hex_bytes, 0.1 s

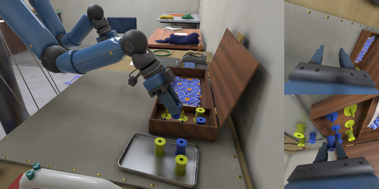R 99 314 490, 54 81 -21, 36 0 93, 28. L -130 298 930, 38 92 -8, 90 -39 -20, 50. Base. Camera 411, 0 48 88, 100 1 0

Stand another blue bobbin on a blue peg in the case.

81082F862800800800BC9800800800800800800785800800800
